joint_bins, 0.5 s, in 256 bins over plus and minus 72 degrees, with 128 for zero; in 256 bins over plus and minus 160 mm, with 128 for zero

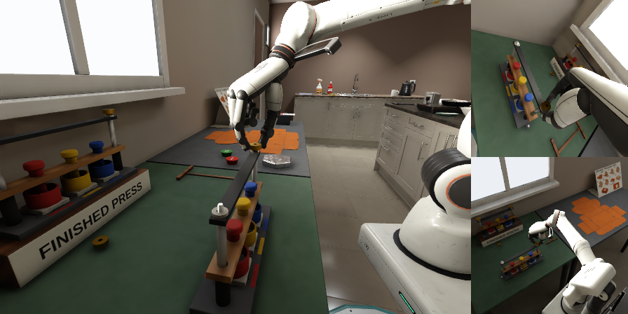R joints 26 -15 116 15 71 -87, 487 -75 193, 0 0 -100, 88 48 0, 10, tips 21 45 177, 22 89 177, 9 63 99, -14 59 88, -31 58 80. Torso joints 411. Base. Camera 509 453 337, 4 -94 -33, -100 -4 0

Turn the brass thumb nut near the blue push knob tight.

128 128 128 128 128 128 27 113 120 130 139 135 129 128 128 128 128 128 128 128 128 128 128 128 128 128
